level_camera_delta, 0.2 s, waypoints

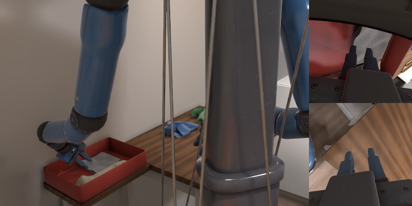R 132 582 1163, -46 81 36, -24 -50 83, 30. L -298 656 1234, 41 79 46, 53 -61 59, 18. Base. Camera 702, -2 33 94, 100 5 0

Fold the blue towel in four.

L499483495495500504500 B500500500
